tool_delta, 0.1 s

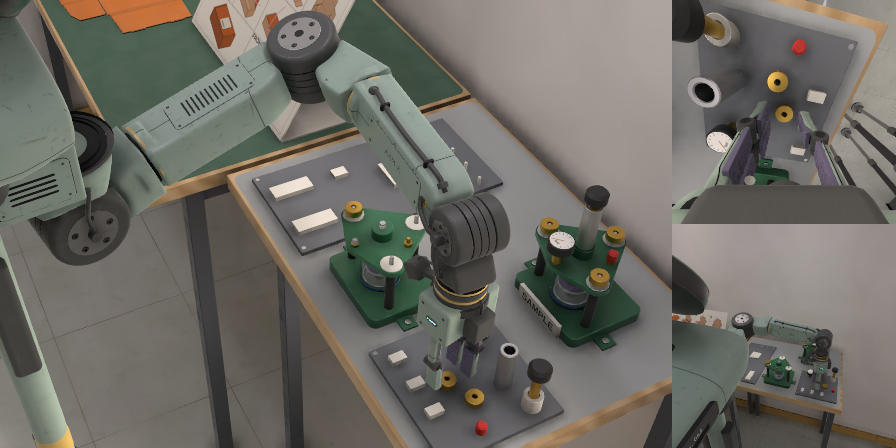R 152 968 746, 0 100 0, -78 0 -63, 36. Base. Camera 1005, 1 69 72, 100 -1 0

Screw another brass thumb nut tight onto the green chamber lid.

R501501513500500499500
